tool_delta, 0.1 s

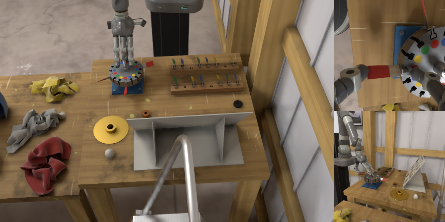R -215 1115 1265, 0 98 -19, 2 -19 -98, 68, tips 0 -46 176, 30 95 176, 0 45 178, -30 95 177. Base. Camera 1217, -2 77 63, 100 3 0

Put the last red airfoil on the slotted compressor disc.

R500500500500500500486t500501500i500500500m500498500r500500500
